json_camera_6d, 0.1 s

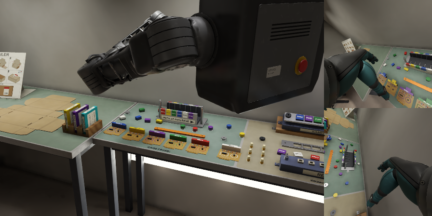R 458 -248 1318, 0 92 38, -54 -32 78, 96, tips 15 -12 123, 24 105 124, 6 106 125, -10 41 66. L -51 -176 1264, 0 93 38, 54 32 -78, 96, tips 15 12 123, 23 -106 124, 6 -106 125, -10 -41 66. Base. Camera 650, 0 -93 -38
{"right": {"position": [0.458, -0.248, 1.318], "rotation": [-0.841, 0.202, -0.502, -0.542, -0.322, 0.776], "gripper": 0.096, "thumb": [0.015, -0.012, 0.123], "index": [0.024, 0.105, 0.124], "middle": [0.006, 0.106, 0.125], "ring": [-0.010, 0.041, 0.066]}, "left": {"position": [-0.051, -0.176, 1.264], "rotation": [0.840, -0.202, 0.503, 0.542, 0.318, -0.777], "gripper": 0.096, "thumb": [0.015, 0.012, 0.123], "index": [0.023, -0.106, 0.124], "middle": [0.006, -0.106, 0.125], "ring": [-0.010, -0.041, 0.066]}, "base": [0.000, 0.000, 0.000]}

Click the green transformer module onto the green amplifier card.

{"right": {"position": [0.458, -0.249, 1.318], "rotation": [-0.841, 0.204, -0.502, -0.541, -0.320, 0.777], "gripper": 0.096, "thumb": [0.015, -0.012, 0.123], "index": [0.024, 0.105, 0.124], "middle": [0.005, 0.106, 0.125], "ring": [-0.010, 0.041, 0.066]}, "left": {"position": [-0.051, -0.176, 1.264], "rotation": [0.841, -0.204, 0.501, 0.541, 0.320, -0.778], "gripper": 0.096, "thumb": [0.015, 0.012, 0.123], "index": [0.023, -0.106, 0.124], "middle": [0.006, -0.106, 0.125], "ring": [-0.010, -0.040, 0.067]}, "base": [0.053, 0.038, -0.104]}
